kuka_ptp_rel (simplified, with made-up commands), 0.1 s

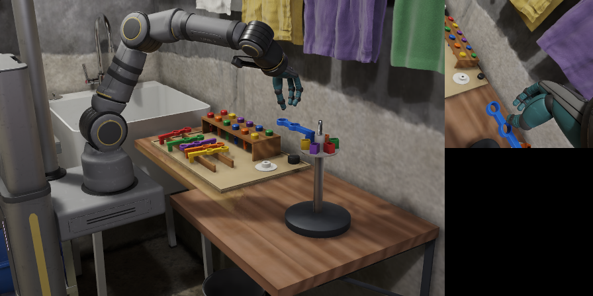R joints 1 23 -61 85 64 76 -85, 452 -259 279, 11 2 -99, 96 25 11, 19, tips 13 24 105, 17 55 106, 3 55 105. Torso joints 502. Base. Camera -320 -1281 632, 46 82 -34, 86 -51 -3

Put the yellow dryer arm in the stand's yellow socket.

PTP_REL {A1 -3.78, A2 -3.30, A3 0.14, A4 3.63, A5 -2.79, A6 -1.36, A7 -1.62}
GRIP(19.0)
